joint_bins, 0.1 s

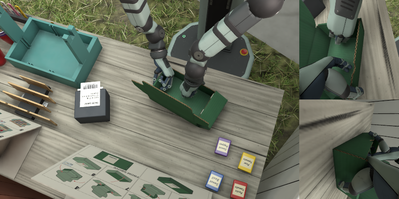R joints 116 6 12 119 -20 44 -109, 495 -94 29, 67 -24 -70, 22 97 -11, 23, tips 13 20 104, 20 56 104, 5 55 103, -9 39 53. L joints 115 -4 34 88 30 -24 -41, 462 43 31, -38 39 -84, -58 60 55, 52, tips 13 -7 105, 20 -71 105, 5 -72 105, -8 -34 56. Torso joints 675. Base. Camera 920 149 1111, -30 -22 -93, -36 93 -10

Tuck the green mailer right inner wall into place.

128 128 128 128 129 127 129 124 128 128 128 128 130 128 128 128 128 128 127 128 128 128 128 128 128 128 128 185 128 128 128 128 128 128 128 128 128 128 128 128 128 128 128 128
